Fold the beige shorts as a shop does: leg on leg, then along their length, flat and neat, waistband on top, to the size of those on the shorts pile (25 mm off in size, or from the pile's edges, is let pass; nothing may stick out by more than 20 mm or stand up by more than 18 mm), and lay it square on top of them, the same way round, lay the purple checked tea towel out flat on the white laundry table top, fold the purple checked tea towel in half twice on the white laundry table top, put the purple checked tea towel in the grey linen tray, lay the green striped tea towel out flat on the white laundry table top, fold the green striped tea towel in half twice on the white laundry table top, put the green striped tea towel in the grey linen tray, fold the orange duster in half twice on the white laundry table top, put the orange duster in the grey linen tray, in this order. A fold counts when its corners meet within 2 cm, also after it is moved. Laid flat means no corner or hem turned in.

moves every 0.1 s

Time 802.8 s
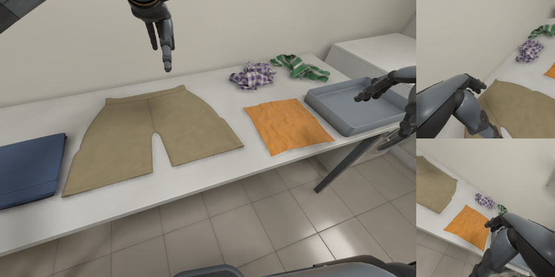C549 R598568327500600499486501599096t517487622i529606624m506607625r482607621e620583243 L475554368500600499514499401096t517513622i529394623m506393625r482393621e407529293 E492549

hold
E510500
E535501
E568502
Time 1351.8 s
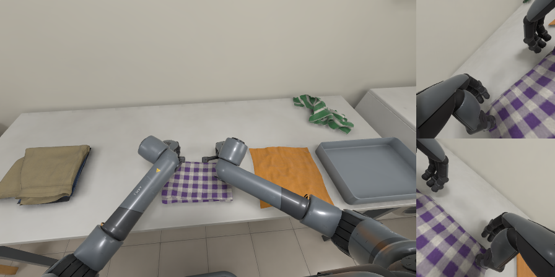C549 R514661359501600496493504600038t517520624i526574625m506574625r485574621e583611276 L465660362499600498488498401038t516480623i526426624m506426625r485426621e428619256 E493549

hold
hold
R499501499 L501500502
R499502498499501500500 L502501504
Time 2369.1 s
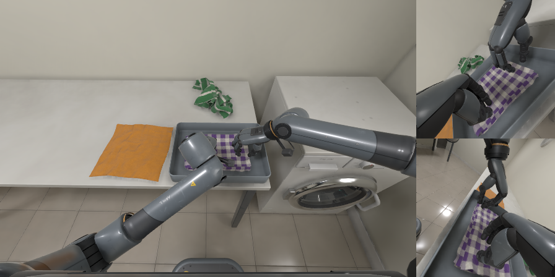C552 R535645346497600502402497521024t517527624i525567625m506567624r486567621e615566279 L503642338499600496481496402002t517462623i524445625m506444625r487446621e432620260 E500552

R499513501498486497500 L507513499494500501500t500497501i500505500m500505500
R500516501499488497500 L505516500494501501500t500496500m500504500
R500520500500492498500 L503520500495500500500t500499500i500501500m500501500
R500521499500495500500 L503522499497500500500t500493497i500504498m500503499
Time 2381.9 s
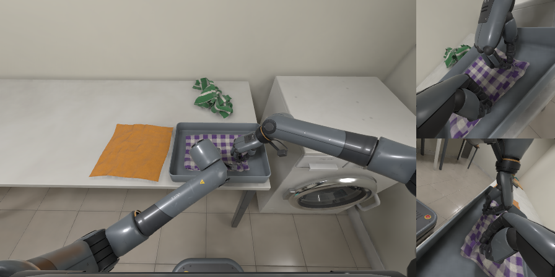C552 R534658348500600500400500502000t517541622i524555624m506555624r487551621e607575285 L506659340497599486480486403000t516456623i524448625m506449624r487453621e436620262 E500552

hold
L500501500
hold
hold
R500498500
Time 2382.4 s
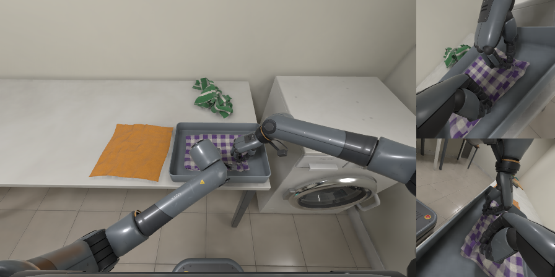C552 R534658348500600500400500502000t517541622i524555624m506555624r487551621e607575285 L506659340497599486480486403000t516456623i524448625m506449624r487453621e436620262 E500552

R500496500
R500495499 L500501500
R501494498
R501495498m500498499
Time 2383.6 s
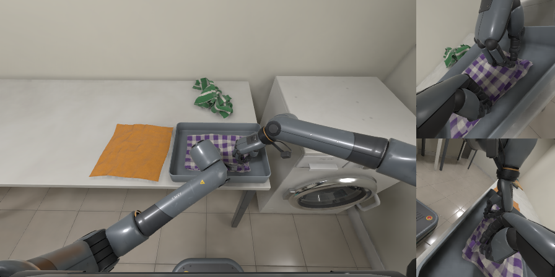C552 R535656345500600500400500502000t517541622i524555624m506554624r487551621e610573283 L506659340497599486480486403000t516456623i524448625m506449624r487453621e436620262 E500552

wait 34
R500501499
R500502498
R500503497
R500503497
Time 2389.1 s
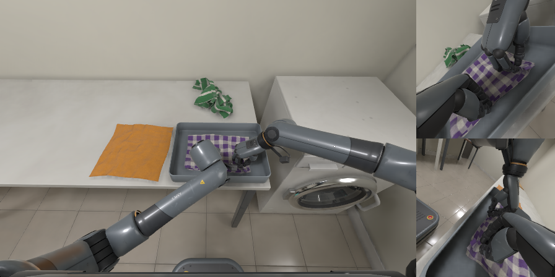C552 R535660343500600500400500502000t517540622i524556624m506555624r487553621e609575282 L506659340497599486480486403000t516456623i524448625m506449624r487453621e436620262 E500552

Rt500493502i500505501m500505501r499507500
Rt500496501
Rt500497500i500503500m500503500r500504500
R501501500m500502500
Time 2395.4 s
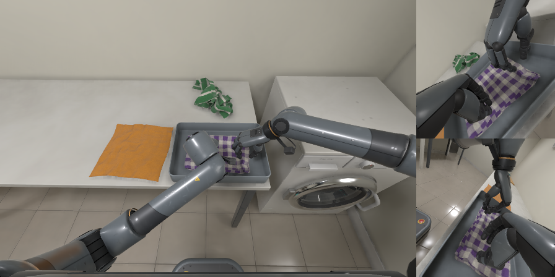C552 R536646345500600500401500516025t517526623i525567625m506567624r486568621e614567280 L504646341499600494480494402000t517461623i524443625m506445625r487443622e434620262 E500552

R501488505500509500500 L491487505505500499500t500503500i500499499m500498499r500499499
R501491505500507500500 L492491505503500499500t500505500i500496499m500495500r500496500
R501493504500505500500 L494494504502500499500
L497497502i500498500
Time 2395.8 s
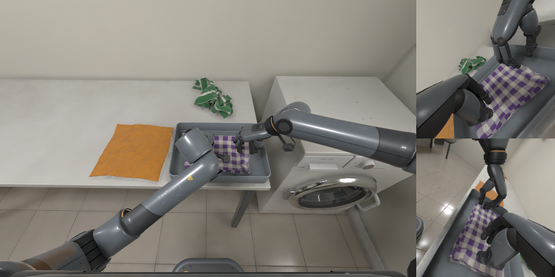C552 R536641347500600500404500528025t517526623i525567625m506567624r486568621e615565279 L500641343500600499480499402009t517466624i525440624m506440625r486440621e431620262 E500552

Lm500499500
hold
hold
hold
R500496500500503501500i500501500m500501500 L498497501502501500500t500501500i500499500m500499500r500499500
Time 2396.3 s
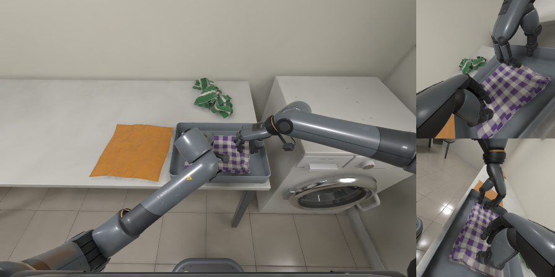C552 R536641348500600500404500528025t517526623i525567625m506567624r486568621e615565279 L500641343500600500480500402010t517466624i525440625m506440625r486440621e431620262 E500552

R500491500500507501500t500499500r500501500 L495492504504503499500t500503500i500498500m500498500r500498500
R501487499501511501500 L493488506506505498500t500504500i500497500m500497500r500497500
R501485500501513502500t500498500i500501500m500501500r500501500 L492486509508507497500t500502500i500498500m500498500
R501484500501514502500i500501500m500501500 L491485511509507497500t500504500i500496500m500496500r500496500
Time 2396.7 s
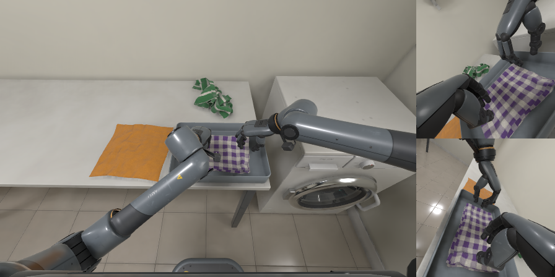C552 R537635348497600501411497545027t517525623i525568625m506569624r485569621e618562276 L497635347504599510472511405016t517470624i525437625m506437625r486437621e426619261 E500552

R502484501501515502500i500502500m500502500r500501500 L491487512509507497500t500502500i500498500m500498500r500498500
R502485501502515503500 L492489513509507497500t500505500i500495500m500495500r500495500
R501486501502515503500t500499500r500502500 L492490514508507497500t500502500i500498500m500498500r500498500
R501486501501515502500i500501500 L493493514508508497500t500505500i500495500m500495500r500495500
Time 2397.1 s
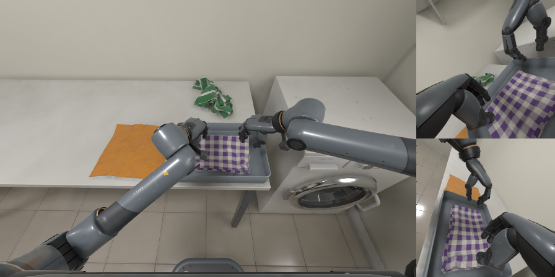C552 R537629348495600504422493562029t517524623i526570625m506570625r485570621e621560270 L494631353509597521464523410024t517473624i525433625m506433625r486433621e420617260 E500552

R502488501501515502500t500498500i500502500m500501500r500502500 L495496515509508497500t500502500i500498500m500499500r500498500
R503489502503514503500 L495499517509508496500t500505500i500495500m500496500r500495500
R503489502505514503500t500498500i500502500m500502500r500502500 L495501518509509494500t500502500i500499500m500499500r500499500
R503490503506513503500m500502500e503507489 L496501519509510493500t500504500i500496500m500495500r500496500
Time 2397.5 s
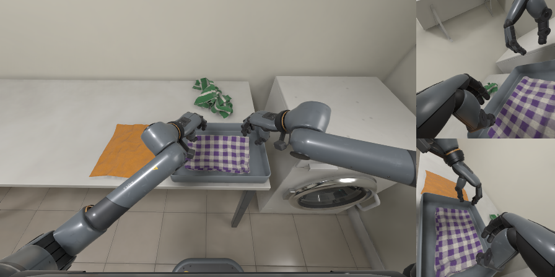C552 R539623349492599512439486578033t517522623i526572625m506572625r485572621e622562265 L492630361521592533453539421031t517477624i526429625m506430625r485429621e414615260 E500552

R503490505506513504500t500497500i500502500m500503500r500502500e502509490 L496501520508511493500t500501500i500499500m500498500r500499500
R504490506506513504500m500502500e500511492 L496501522508510493500t500504500i500496500m500496500r500496500
R505492507506514503500t500497500i500502500m500502500r500502500 L496501523509510493500t500502500i500499500m500499500r500498499
R505492509506514503500 L497501524509510493500t500505500i500496500m500496500r500496499
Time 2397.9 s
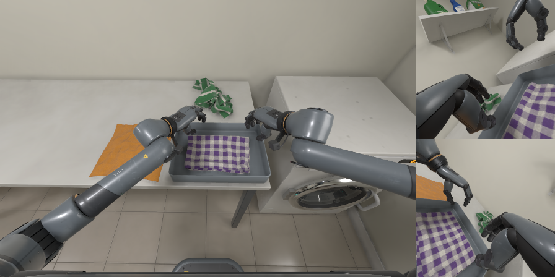C552 R541619353491597522458476587038t517519623i526574625m506574625r485574621e623566261 L491630371536584540447554435038t516480624i526426625m506426625r485426621e408609265 E500552

R505493509506513503500i500502500m500502500r500502500 L498500525508510493500t500502500i500499500m500499500r500499500
R505494509505512503500m500501500 L498500524508509494500t500504500i500496500m500496500r500497500
R504495508505510502500t500499500m500501500 L498500522507508495500t500501500i500498500m500499500
R504496506504507502500 L499500516505506496500t500503500i500497500m500497500r500497500
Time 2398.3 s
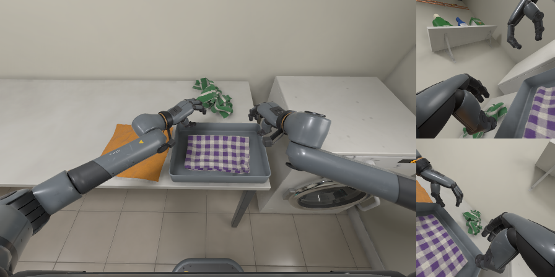C552 R543616357491595531474467591040t517518623i526576625m506576625r485576621e622574260 L491630382548576544444565448044t516483624i526423625m506423625r485423621e402597277 E500552

R503498504502505501500 L498499511504504497500
R501499502501503500500 L499500505
hold
R500500499
hold
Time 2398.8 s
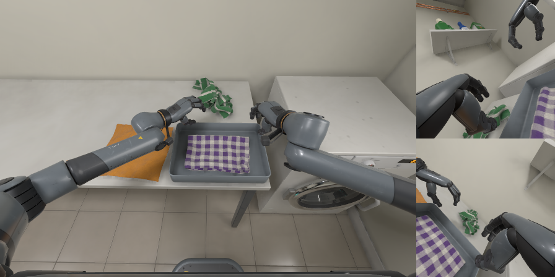C552 R543616358492594533478466591041t517518623i526576625m506576625r485576621e621576259 L491630384551574544444567451047t516485624i526422625m506421625r485421621e401592282 E500552

hold
hold
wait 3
B504500500
B514500500
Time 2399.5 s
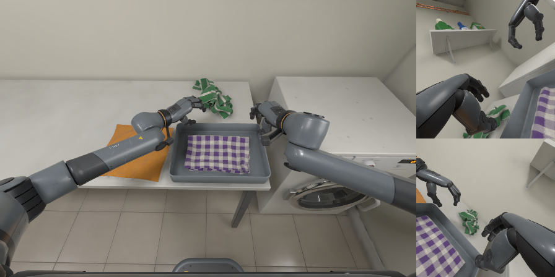C552 R543615358492594533478466591041t517518623i526576625m506576625r485576621e621576260 L491629384551574544444567452047t516485624i526422625m506421625r485421621e401592282 E500552

B528500500
B542500501
B551500501
B555500500
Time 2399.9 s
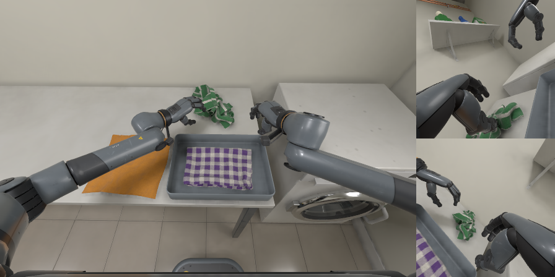C552 R543616358492594533478466591041t517518623i526576625m506576625r485576621e621576256 L491630384551574544444567451047t516485624i526422625m506421625r485421621e401592278 E500552

B556500500
B551500500
B542500500
B528500500
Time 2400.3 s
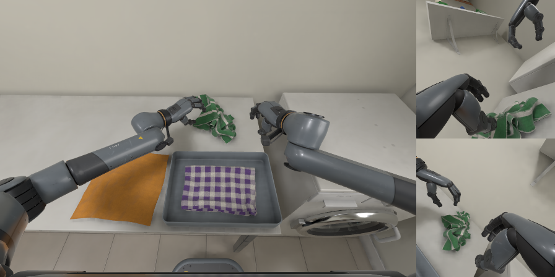C552 R543616357492594533478466591041t517518623i526576625m506576625r485576621e621576258 L491630383551574544444567451047t516485624i526422625m506421625r485421621e401592281 E500552

B514500500
hold
hold
hold
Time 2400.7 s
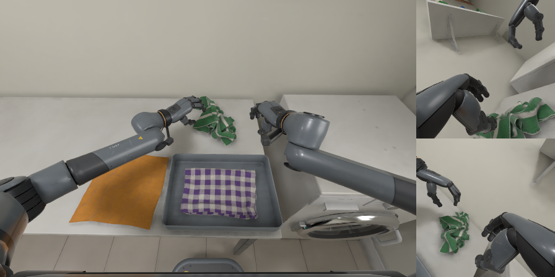C552 R543615358492594533478466591041t517518623i526576625m506576625r485576621e621576260 L491629384551574544444567451047t516485624i526422625m506421625r485421621e401592283 E500552

L501501501
hold
hold
hold
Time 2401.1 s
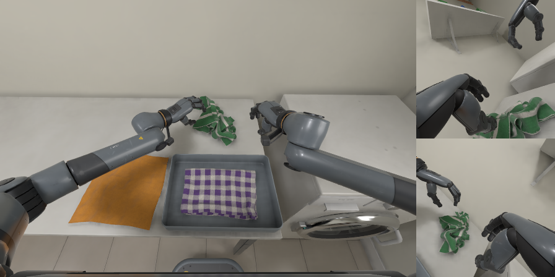C552 R543616358492594533478466591041t517518623i526576625m506576625r485576621e621576259 L491630384551574544444567451047t516485624i526422625m506421625r485421621e401592281 E500552

L502500502501501499500
L505503508502501498500
L508507514502502497500
L510510516502503496500
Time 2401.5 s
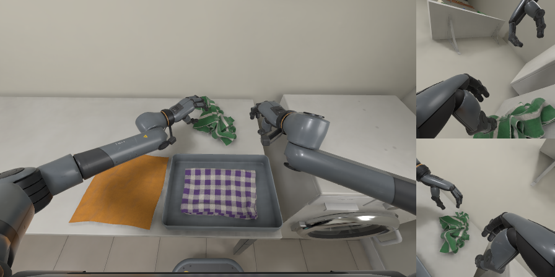C552 R543616358492594533478466591041t517518623i526576625m506576625r485576621e621576259 L494632388554571545446570455047t516485624i526422625m506421625r485421621e403590286 E500552

L510509516503503496500
L510510515504503496500
L511511514504503496500
L511512513503503496500
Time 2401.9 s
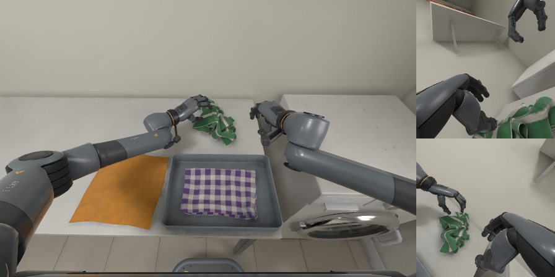C552 R543616358492594533478466591041t517518623i526576625m506576625r485576621e621576260 L499637395561565545448576461047t516485624i526422625m506421625r485421621e413587295 E500552

L510513512503503496500
L510515510503503496500
L510515508503502497500
L508513507502502497500
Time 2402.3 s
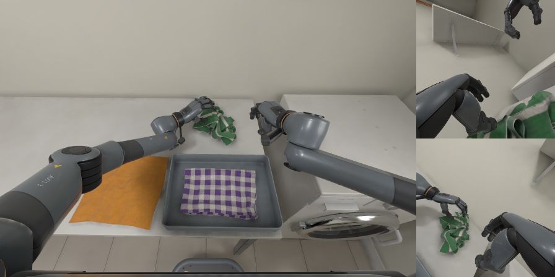C552 R543616358492594533478466591041t517518623i526576625m506576625r485576621e621576259 L503642398566560545451580466047t516485624i526422625m506421625r485421621e428590300 E500552

L505510505501501498500
L504506503501500499500
L501504501501500500500
L500501501
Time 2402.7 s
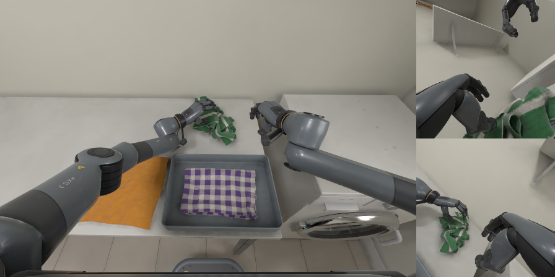C552 R543616358492594533478466591041t517518623i526576625m506576625r485576621e621576259 L505645400568557545452582468047t516485624i526422625m506421625r485421621e439592300 E500552

L500500500500500500500
hold
hold
L500501501
L501503501
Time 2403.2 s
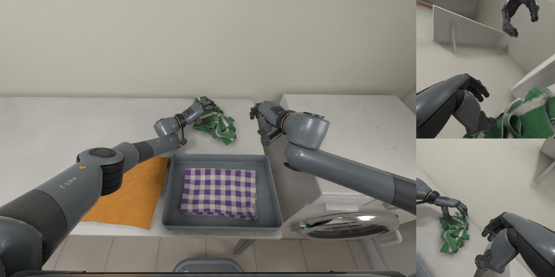C552 R543616358492594533478466591041t517518623i526576625m506576625r485576621e621576259 L505645400568557545452582468047t516485624i526422625m506421625r485421621e440592300 E500552

L502505502499500501500
L505505502
L510503499499501500500e514495504
L508503499499501501500e507488508
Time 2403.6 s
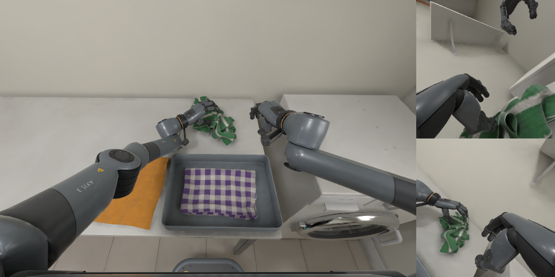C552 R543616358492594533478466591041t517518623i526576625m506576625r485576621e621576259 L508647400568558544451581468047t516485624i526422625m506421625r485421621e448593300 E500552

L497502503499499502500e505488508
L495500504e503493504
Le501498502
hold
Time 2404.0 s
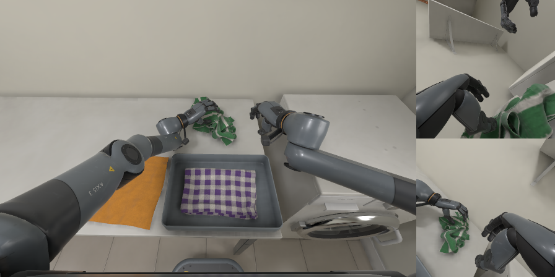C552 R543616358492594533478466591041t517518623i526576625m506576625r485576621e621576259 L507647401567560544450580467047t516485624i526422625m506421625r485421621e450589303 E500552

hold
hold
Le494492506
R500499500 L500499500e487486511
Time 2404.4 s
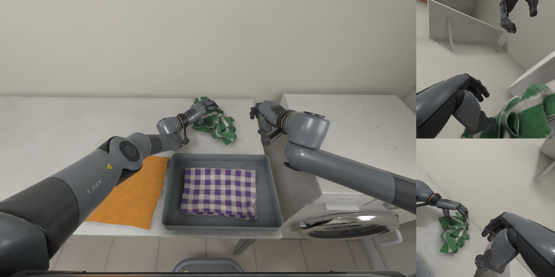C552 R543615358492594533478466591041t517518623i526576625m506576625r485576621e621575260 L507647401567560544450580467047t516485624i526422625m506421625r485421621e449587304 E500552

Re501502501 Le483486513
Re502504502 Le483488512
Re502506502 L500499500e484490511
Re502507502 Le485493509
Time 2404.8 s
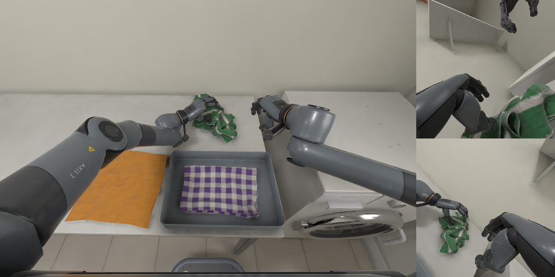C552 R543609358492594533478466591041t517518623i526576625m506576625r485576621e622571260 L507641401567560544450580466047t516485624i526422625m506421625r485421621e442577309 E500552

Re503507502 Le486495508
Re503507503 Le488497507
Re502507503 Le489498505
Re502507502 Le491499504
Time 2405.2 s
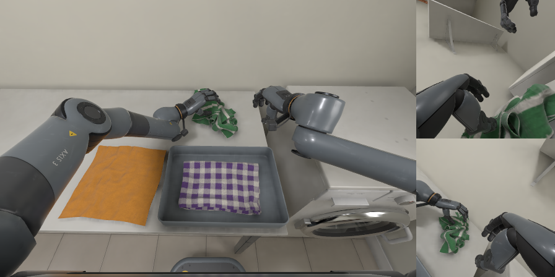C552 R543602358492594533478466591041t517518623i526576625m506576625r485576621e623567261 L507634401567560544450580466047t516485624i526422625m506421625r485421621e436568312 E500552

R500500499e502506502 Le493500503
Re501506501 Le494501502
Re501504501 L500500500e496502501
hold
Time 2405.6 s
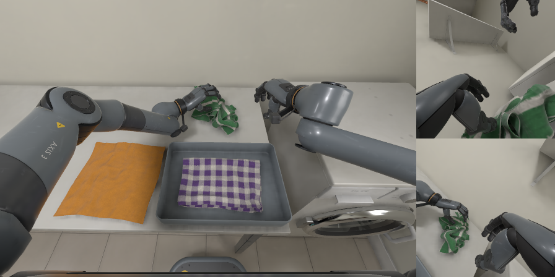C552 R543596358492594533478466591041t517518623i526576625m506576625r485576621e623564262 L507628401567560544450580466047t516485624i526422625m506421625r485421621e433562313 E500552

hold
hold
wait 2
L501501500500500501500
L501502501
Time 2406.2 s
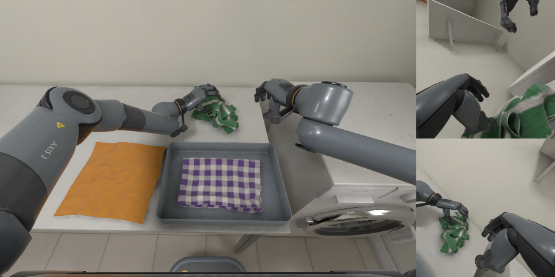C552 R543596358492594533478466591041t517518623i526576625m506576625r485576621e623564262 L507628401566560544450580466047t516485624i526422625m506421625r485421621e433562313 E500552

L502503502499500502500
L502504503498500503500
L503504503499500503500
L503505502499500503500
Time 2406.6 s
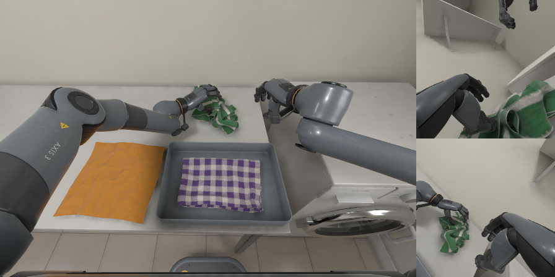C552 R543596358492594533478466591041t517518623i526576625m506576625r485576621e623564262 L508630402564564543447577465047t516485624i526422625m506421625r485421621e435563313 E500552

L502504502498500502500
L501503502499500502500
L501503501499500502500
L501502501
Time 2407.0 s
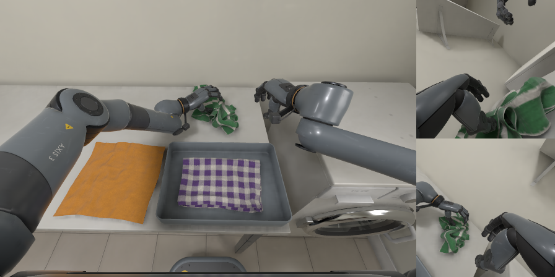C552 R543596358492594533478466591041t517518623i526576625m506576625r485576621e623564262 L508632403562567541444575463047t516485624i526422625m506421625r485421621e437563313 E500552

hold
hold
hold
L501500500
L503501501
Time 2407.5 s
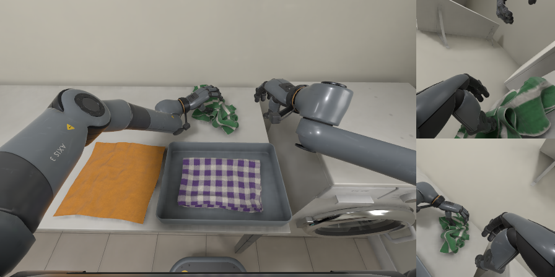C552 R543596358492594533478466591041t517518623i526576625m506576625r485576621e623564262 L509632403562567541444574463047t516485624i526422625m506421625r485421621e437563313 E500552

L505501502
L506500503
L507500503
L507500503500499499500
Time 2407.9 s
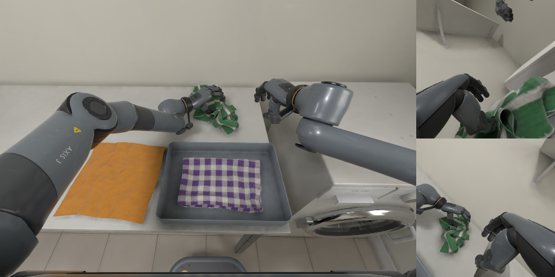C552 R543596358492594533478466591041t517518623i526576625m506576625r485576621e623564262 L512632404562567541444575463047t516485624i526422625m506421625r485421621e440565313 E500552

L505498504
L504497503
L503498502
L502498502501500499500
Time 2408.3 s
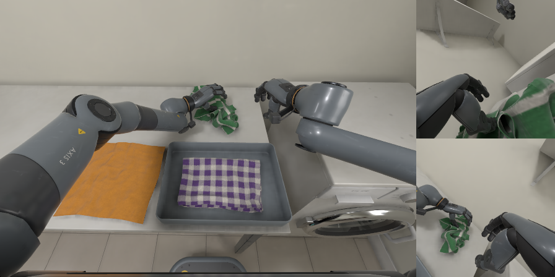C552 R543596358492594533478466591041t517518623i526576625m506576625r485576621e623564262 L513631406562566542445575463047t516485624i526422625m506421625r485421621e442566313 E500552

hold
hold
hold
L499499499
L499497499
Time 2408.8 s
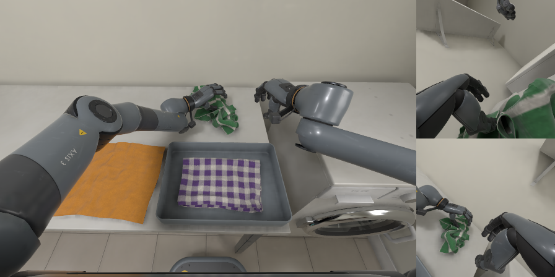C552 R543596358492594533478466591041t517518623i526576625m506576625r485576621e623564262 L513631406563565542446576463047t516485624i526422625m506421625r485421621e442567313 E500552

L499495500501500499500
L499495500501501498500
L499495499
L500494499501500499500
